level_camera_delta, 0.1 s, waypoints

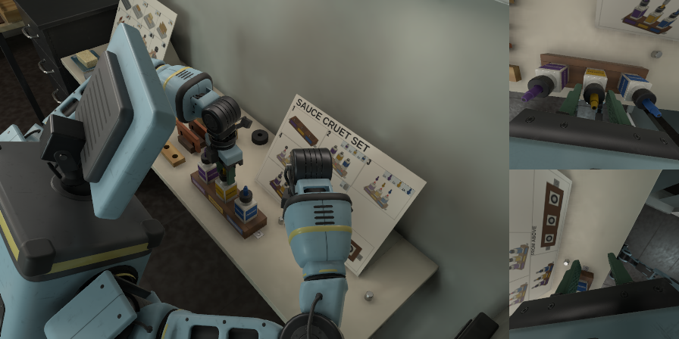R 109 725 488, -1 100 0, -32 0 -95, 50. L -71 772 696, 0 100 1, 56 0 -83, 45. Base. Camera 897, 1 73 68, 100 -1 0

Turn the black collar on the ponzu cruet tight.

R500500500500501500500 L500499500500421500500 B500500500
